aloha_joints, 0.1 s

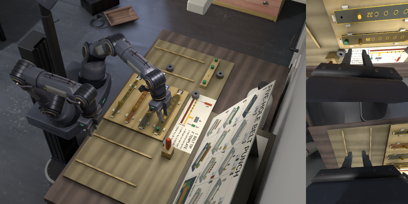R joints -13 3 -14 80 -19 97 -4, 385 -337 196, 0 0 -100, 0 100 0, 30. L joints -41 59 -20 37 -5 84 19, 598 -78 108, 21 -3 -98, 17 99 1, 31. Torso joints 583. Base. Camera 1013 -1101 1524, -27 58 -77, 91 42 1
[-0.721, 1.022, -0.344, 0.647, -0.087, 1.470, 0.336, 0.29, -0.223, 0.044, -0.247, 1.388, -0.340, 1.696, -0.068, 0.27, 0.583, 0.000, 0.000, 0.000]

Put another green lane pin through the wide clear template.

[-0.646, 0.943, -0.347, 0.717, -0.097, 1.447, 0.244, 0.29, -0.216, 0.046, -0.252, 1.382, -0.341, 1.696, -0.080, 0.27, 0.583, 0.000, 0.000, 0.000]
